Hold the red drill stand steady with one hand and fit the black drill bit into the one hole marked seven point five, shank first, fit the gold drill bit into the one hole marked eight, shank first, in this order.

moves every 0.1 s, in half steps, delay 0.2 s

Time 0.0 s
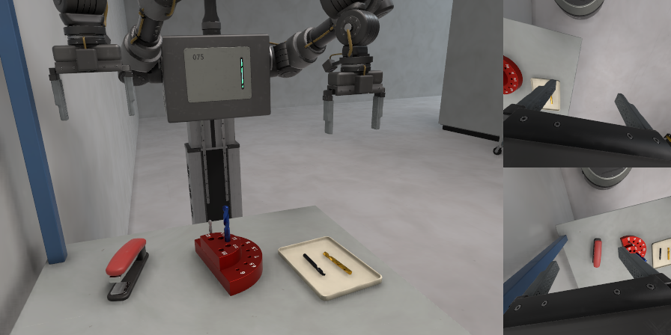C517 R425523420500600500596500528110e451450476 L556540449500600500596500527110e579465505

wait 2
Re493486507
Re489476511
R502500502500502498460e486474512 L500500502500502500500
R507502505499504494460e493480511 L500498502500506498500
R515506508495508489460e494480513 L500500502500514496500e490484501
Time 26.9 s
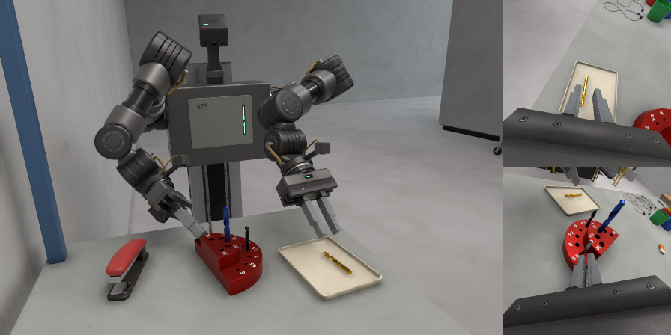C517 R472584411569552449483443420005e449497469 L534580401533564431409500458022e551513490

L500544498
L500536498
L500528498e496510498
L498516498
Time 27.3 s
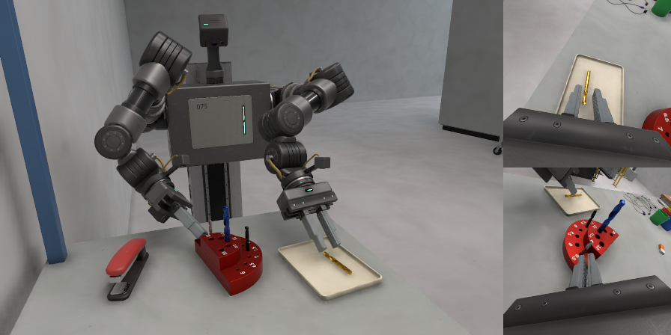C517 R472584411569552449483443419005e449497469 L534588400533564431409500458022e551518489

L500510498
hold
hold
hold
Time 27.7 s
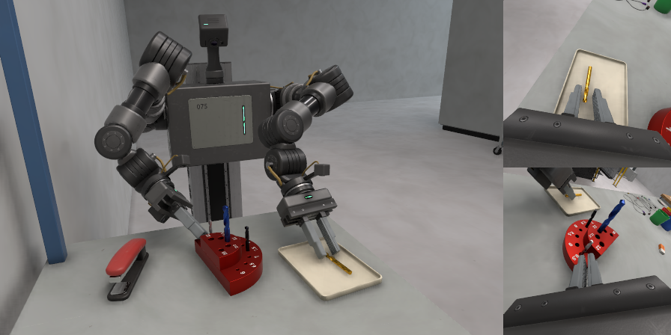C517 R472584411569552449483443420005e449497469 L534591400533564431409500458022e550519488

L500500498502500500478
hold
hold
hold
hold
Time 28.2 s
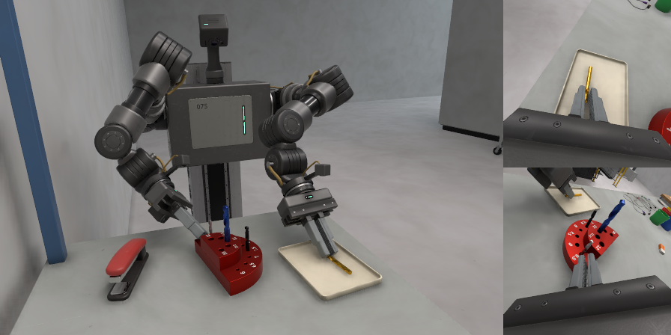C517 R472584411569552449483443420005e449497469 L534590400533565431409500458007e550519488

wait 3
L500490498
L498478498500498502500
L498460500500496504500
L496454501501494506500
L492456503504492513500
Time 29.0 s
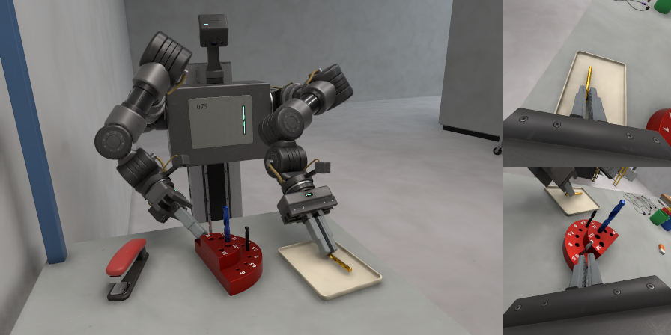C517 R472584411569552449483443419005e449497469 L534588400532565431410500457007e550518488

L485464504505486521500
L481480508506482529500
L477490509508478533500
L475498509510478535500
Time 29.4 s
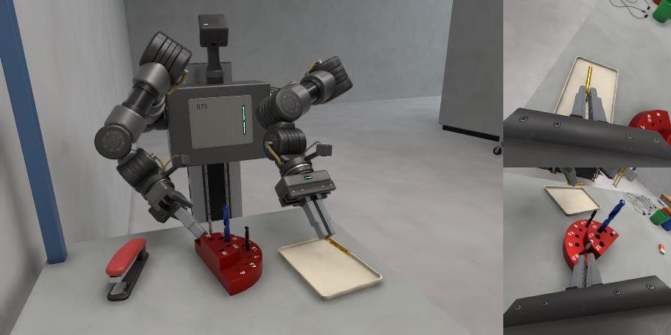C517 R472584411569552449483443420005e449497469 L533580401531569434412494452007e550514489

L473498509510476535500
L473498509508476535500
L473498509508476535500
L475498509508478535500
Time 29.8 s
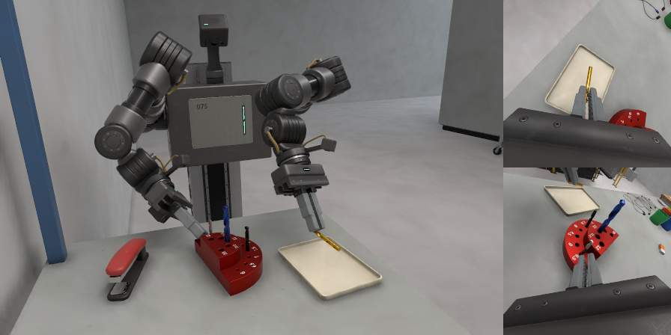C517 R472584411569552449483443420005e449497469 L528578403523578442424478439007e549514489

L475496509510478533500
L475496509510478533500
L471496508510476535500
L473496509508476535500
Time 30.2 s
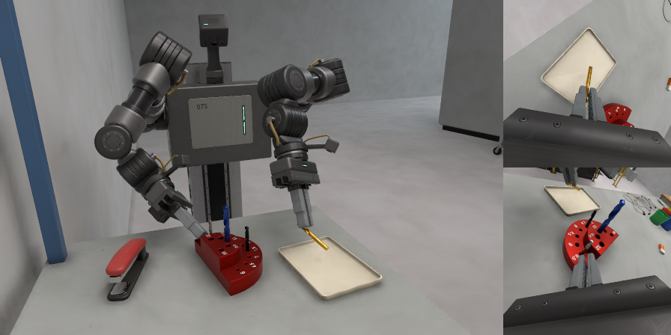C517 R472584411569552449483443420005e449497469 L523577406512586450441466427007e549515489

L473494509508476535500e512498503
L473494507510478535500e509492505
L473490505510478535500e506490503
L473488503512478534500e500490502
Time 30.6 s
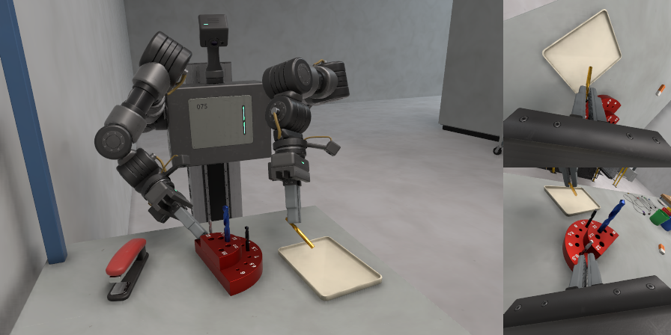C517 R472584411569552449483443420005e449497469 L517576408499590456463459417007e550515489

L472484500512478534500e494490499
L472482498514476532500e488498499
L472482497514476532500
L472482497516478532500
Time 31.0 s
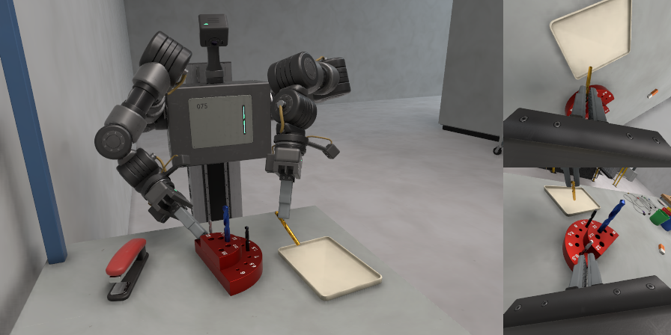C517 R472584411569552449483443420005e449497469 L512574409485591461486459410007e550513489

L472482497516478534500
L472480497514476534500
L472480497514476532500
L472480497514478532500
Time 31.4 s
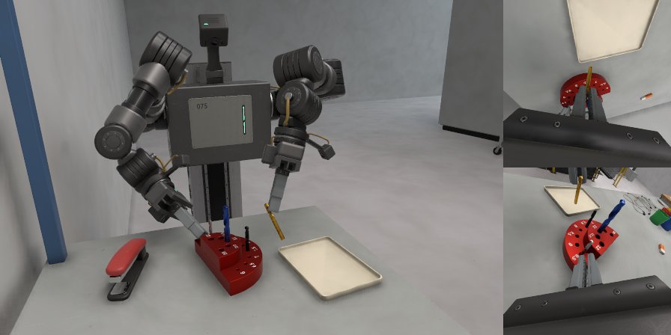C517 R472584411569552449483443420005e449497469 L506570409470590467509468406007e547514489

L472478495516478534500e500504500
L474480495514478534500e506504499
L474480495514478532500e510508499
L473492493513480528500
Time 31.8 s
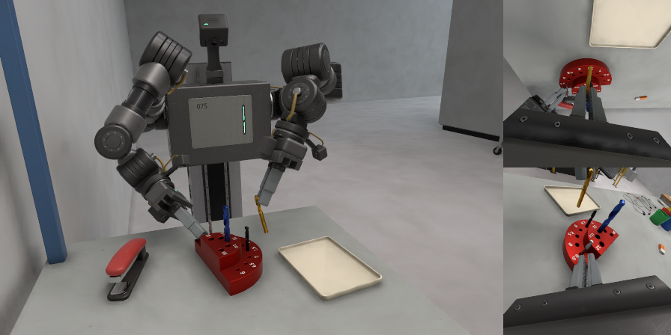C517 R472584411569552449483443420005e449497469 L501565408456585470529482406007e546516488

L473506491511484522500
L477522489506490515500
L481530490503494508500
L489532493
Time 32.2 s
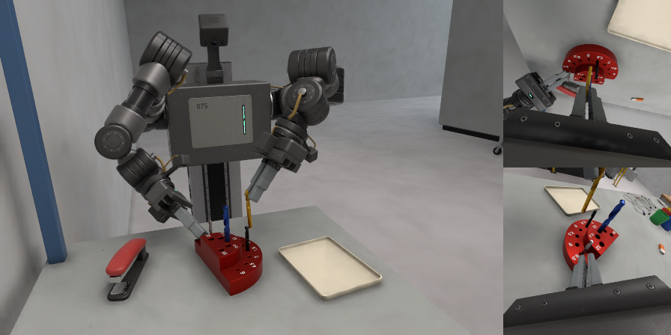C517 R472584411569552449483443420005e449497469 L496563407445578470544497410007e547518488

L495528495
L498520498
L500514498
hold
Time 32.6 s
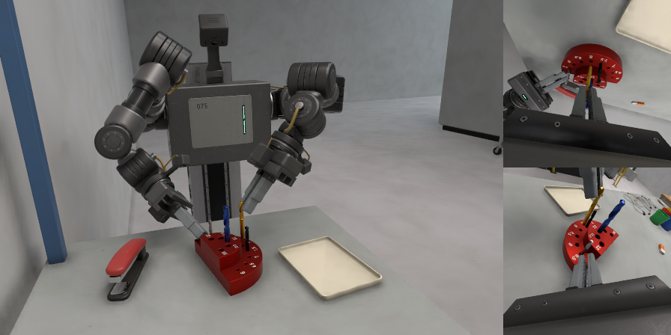C517 R472584411569552449483443420005e449497469 L493569406443576470546500411007e547523487

hold
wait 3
L500504498
L498506500
L498508500
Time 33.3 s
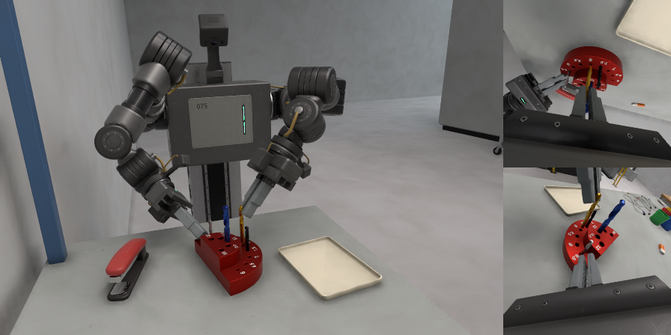C517 R472584411569552449483443420005e449497469 L493570406443576470546500411007e548524487

L500508500
L502508498
L500506498
L500506498
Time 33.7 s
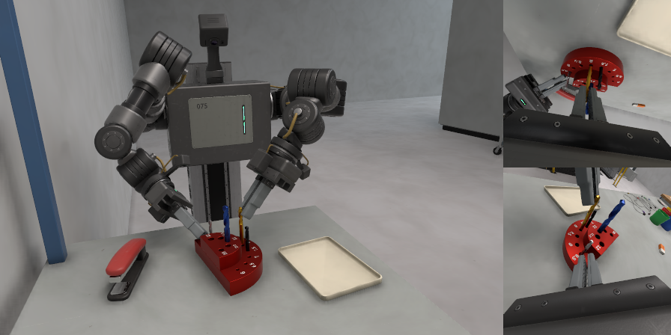C517 R472584411569552449483443420005e449497469 L493571407443576470546499411007e548525487

hold
L500504498
L500504498
L500506498
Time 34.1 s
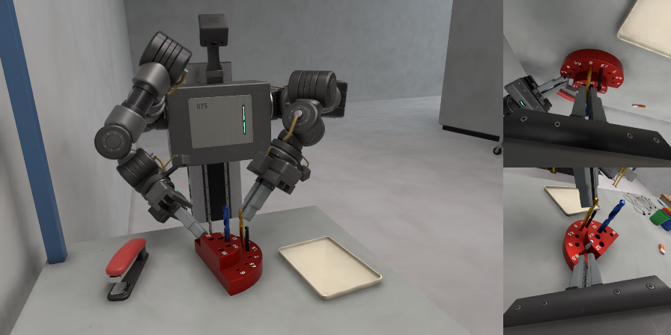C517 R472584411569552449483443420005e449497469 L493572407443576470546500411007e549526487

L500508498
L500510498
L500512498
L500512498
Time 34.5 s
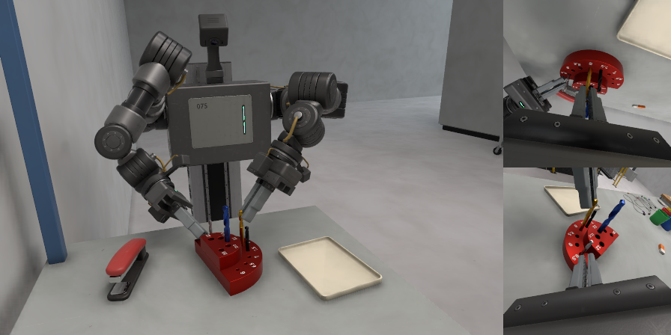C517 R472584411569552449483443420005e449497469 L493573407443576470546499411007e549526487

L500512498
L500512498
L500514498
L500514498
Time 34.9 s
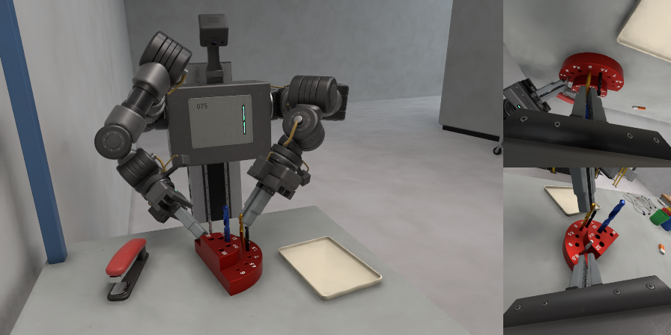C517 R472584411569552449483443420005e449497469 L493575407443576470546500411007e549528486

L500514498
L500510498
hold
hold
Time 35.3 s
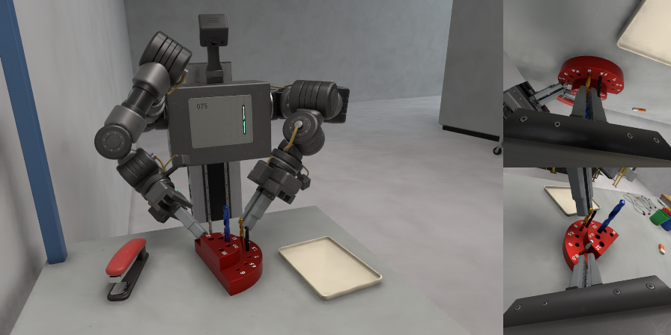C517 R472584411569552449483443420005e449497469 L493577407443576470546500411007e550529486

L500504498500500500510
L500504498502500500507
hold
hold
L500500498
